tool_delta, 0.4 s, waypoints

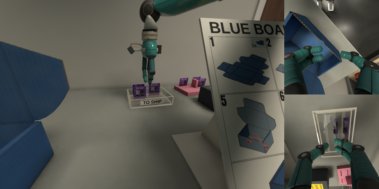R 29 114 455, 1 100 1, -18 -1 98, 14, tips 0 -16 145, 12 14 147, -12 15 147. L -323 73 -13, 0 100 0, -61 0 -79, 40, tips 0 29 130, 12 -28 130, -12 -28 130. Base. Head -51 22. Camera 1070, 0 37 93, 100 0 0

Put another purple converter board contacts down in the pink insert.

R540514516488499500501t500500500i500500500m500501500 L500500500500500500499t500500500i500499500m500500499 B500500500
